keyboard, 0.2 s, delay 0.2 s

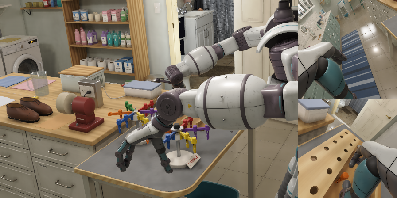R 103 861 2186, 0 100 0, 38 0 93, 25, tips 24 27 133, 25 90 135, 9 54 93. L -67 617 1066, 0 100 0, 94 0 -33, 119, tips 21 14 152, 30 -130 154, 6 -130 154. Base. Camera 952, -3 35 94, 100 9 0

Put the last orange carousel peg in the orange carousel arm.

R> f13 w2 x5 thumb 0 5 0 index 0 -5 0
